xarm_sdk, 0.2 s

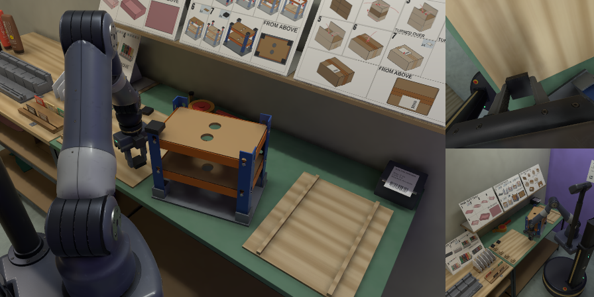R 289 406 61, 0 0 -100, 98 18 0, 40. Base. Camera 39 -499 817, 43 66 -62, 85 -53 2
arm.set_servo_cartesian([288.8, 406.0, 60.8, 179.8, 0.3, 100.3])
arm.set_gripper_position(312)
base.move(0.0, 0.0, 0.0)

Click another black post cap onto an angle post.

arm.set_servo_cartesian([297.6, 399.7, 112.2, 179.8, 0.3, 94.8])
arm.set_gripper_position(9)
base.move(0.0, -0.1, 0.0)
